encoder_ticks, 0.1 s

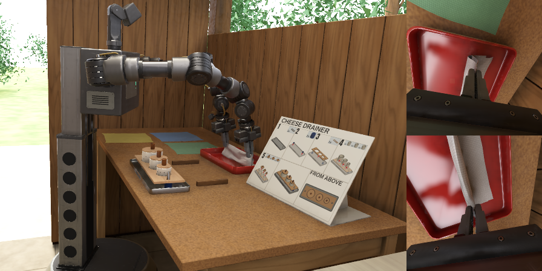R joints 98 1 -128 58 -49 19 -143, 688 -84 68, 19 10 -98, 86 47 21, 7. L joints 100 5 -120 86 -66 0 109, 586 103 68, 19 10 -98, 86 47 22, 2. Torso joints 714. Base. Camera 522 -1693 458, -3 98 -19, 100 4 6
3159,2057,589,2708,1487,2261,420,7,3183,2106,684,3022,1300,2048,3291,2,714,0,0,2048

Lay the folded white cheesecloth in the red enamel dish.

3152,2070,590,2738,1485,2246,427,5,3166,2103,688,3031,1302,2043,3304,0,714,0,0,2048
